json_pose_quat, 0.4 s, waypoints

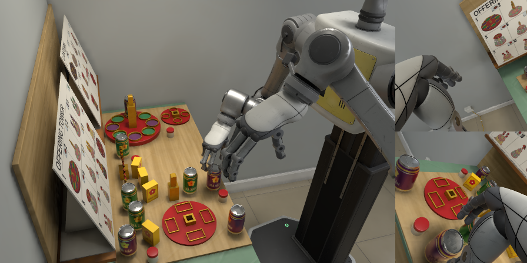R 414 -155 135, 0 0 -100, 91 42 0, 71, tips 12 8 134, 26 94 136, 7 94 136, -11 43 71. L 572 240 515, 0 0 -100, -100 0 0, 104, tips 9 10 133, 25 -112 135, 7 -113 135, -11 -113 131. Base. Camera 907 649 948, -37 -72 -59, -90 43 4
{"right": {"position": [0.414, -0.155, 0.135], "rotation": [0.002, 0.536, 0.844, -0.001], "gripper": 0.071, "thumb": [0.012, 0.008, 0.134], "index": [0.026, 0.094, 0.136], "middle": [0.007, 0.094, 0.136], "ring": [-0.011, 0.043, 0.071]}, "left": {"position": [0.572, 0.240, 0.515], "rotation": [0.001, 0.707, -0.707, -0.001], "gripper": 0.104, "thumb": [0.009, 0.010, 0.133], "index": [0.025, -0.112, 0.135], "middle": [0.007, -0.113, 0.135], "ring": [-0.011, -0.113, 0.131]}, "base": [0.000, 0.000, 0.000]}

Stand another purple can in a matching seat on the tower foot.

{"right": {"position": [0.414, -0.155, 0.129], "rotation": [0.000, 0.541, 0.841, -0.002], "gripper": 0.070, "thumb": [0.012, 0.007, 0.133], "index": [0.026, 0.095, 0.136]}, "base": [0.000, 0.000, 0.001]}
